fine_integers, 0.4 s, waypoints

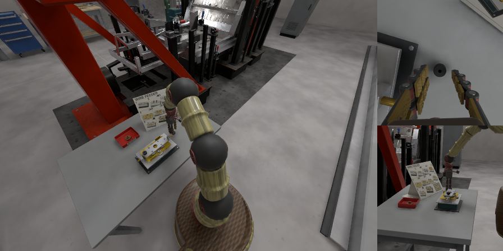R 615 -208 57, 0 0 -100, 40 -92 0, 46. Base. Camera 37 138 924, 47 -42 -77, -66 -75 0
61501,-20786,5730,-30752,-6351,33,4561,0,0,0

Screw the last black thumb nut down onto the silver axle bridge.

61643,-20647,2765,-30754,-6347,28,4561,-4,2,1
